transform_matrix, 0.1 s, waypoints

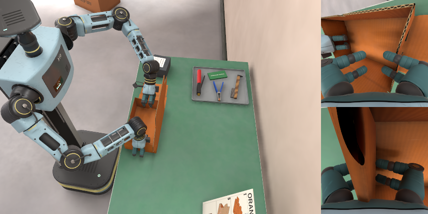R 482 -118 10, 1 -3 -100, -2 100 -3, 10, tips 19 -16 107, 19 10 105, -19 9 105, -19 -16 106. L 479 99 84, 1 -55 -84, 0 84 -55, 30, tips 19 23 109, 19 -23 109, -19 -23 109, -19 23 109. Base. Camera 688 -662 1220, -10 56 -82, 98 18 0
right matrix: -1.000 -0.016 0.012 0.482 -0.016 0.999 -0.032 -0.118 -0.011 -0.032 -0.999 0.010; gripper: 0.010; thumb: 0.019 -0.016 0.107; index: 0.019 0.010 0.105; middle: -0.019 0.009 0.105; ring: -0.019 -0.016 0.106
left matrix: -1.000 0.000 0.006 0.479 -0.004 0.838 -0.545 0.099 -0.005 -0.545 -0.838 0.084; gripper: 0.030; thumb: 0.019 0.023 0.109; index: 0.019 -0.023 0.109; middle: -0.019 -0.023 0.109; ring: -0.019 0.023 0.109
base: 0.000 0.000 0.000

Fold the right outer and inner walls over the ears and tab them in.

right matrix: -1.000 -0.018 0.002 0.482 -0.018 1.000 0.008 -0.120 -0.002 0.008 -1.000 0.018; gripper: 0.009; thumb: 0.019 -0.018 0.109; index: 0.019 0.007 0.109; middle: -0.019 0.007 0.109; ring: -0.019 -0.019 0.109
left matrix: -1.000 -0.002 0.004 0.479 -0.004 0.830 -0.558 0.097 -0.002 -0.558 -0.830 0.074; gripper: 0.035; thumb: 0.019 0.030 0.113; ring: -0.019 0.026 0.111
